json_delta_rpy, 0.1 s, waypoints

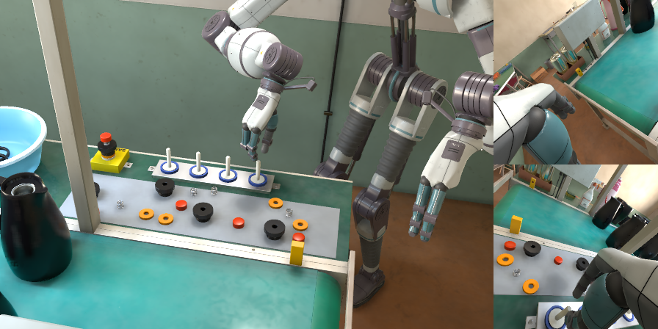R 526 8 113, -1 1 -100, 98 18 0, 13, tips 21 35 153, 23 81 155, 9 54 93. L 516 522 250, -1 0 -100, -94 -34 1, 119, tips 21 14 152, 30 -130 154, 6 -130 154. Base. Camera 1368 933 992, -53 -61 -59, -77 64 3

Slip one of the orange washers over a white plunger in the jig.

{"right": {"position": {"x": 0.5, "y": 0.1, "z": 0.0}, "grip": 0.20, "thumb": {"thumb_x": -0.5, "thumb_y": -12.0, "thumb_z": 2.0}, "index": {"index_x": -1.5, "index_y": 15.0, "index_z": 2.5}, "middle": {"middle_x": 0.0, "middle_y": 0.2, "middle_z": -0.3}}, "left": {"position": {"x": 0.3, "y": -0.3, "z": -0.1}, "rotation": {"roll": 0.0, "pitch": -0.1, "yaw": 0.0}, "middle": {"middle_x": 0.0, "middle_y": 0.1, "middle_z": 0.0}}, "base": {"forward": -0.3, "left": 0.9, "turn_left": 0.0}}
